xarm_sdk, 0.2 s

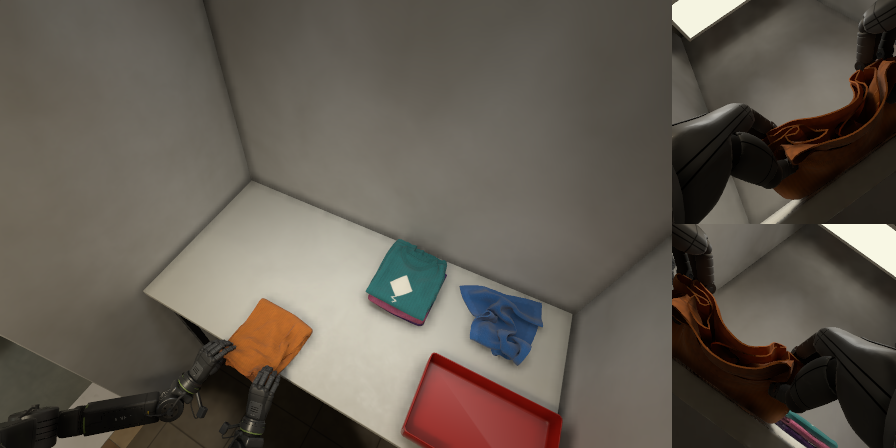R 503 -19 39, 90 25 -36, 35 10 93, 4, tips 14 33 103, 17 51 106, 3 48 105, -10 43 102, -23 45 92. L 498 108 41, 91 -19 -36, -36 7 -93, 3, tips 14 -35 103, 17 -51 106, 3 -49 105, -10 -44 103, -24 -46 92. Base. Camera 356 -345 1069, 53 33 -78, 52 -85 -1
right.set_servo_cartesian([503.4, -19.2, 39.2, 111.1, -0.1, 105.8])
right.set_gripper_position(39)
right.move_thumb(14.3, 33.3, 103.1)
right.move_index(16.5, 50.6, 105.7)
right.move_middle(3.4, 48.5, 105.2)
right.move_ring(-10.3, 43.2, 102.2)
right.move_little(-23.4, 44.7, 92.0)
left.set_servo_cartesian([498.4, 108.3, 40.7, -111.3, 0.0, -101.8])
left.set_gripper_position(27)
left.move_thumb(14.1, -34.6, 102.7)
left.move_index(17.4, -50.7, 105.7)
left.move_middle(3.2, -48.8, 105.5)
left.move_ring(-10.4, -44.4, 102.6)
left.move_little(-23.7, -45.8, 91.9)
base.move(0.0, 0.0, 0.0)

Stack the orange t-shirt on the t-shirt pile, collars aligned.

right.set_servo_cartesian([512.9, -19.2, 68.5, 115.9, 0.0, 105.8])
right.set_gripper_position(0)
right.move_thumb(15.6, 50.5, 95.7)
right.move_index(16.5, 36.7, 100.7)
right.move_middle(3.3, 42.2, 102.2)
right.move_ring(-10.3, 43.5, 101.9)
right.move_little(-23.3, 45.2, 92.0)
left.set_servo_cartesian([506.8, 108.5, 70.9, -116.5, 0.0, -101.8])
left.set_gripper_position(5)
left.move_thumb(15.2, -50.9, 95.4)
left.move_index(16.9, -37.1, 100.7)
left.move_middle(3.5, -42.3, 102.9)
left.move_ring(-10.4, -43.8, 102.4)
left.move_little(-23.6, -45.0, 91.8)
base.move(0.2, 0.0, 0.0)
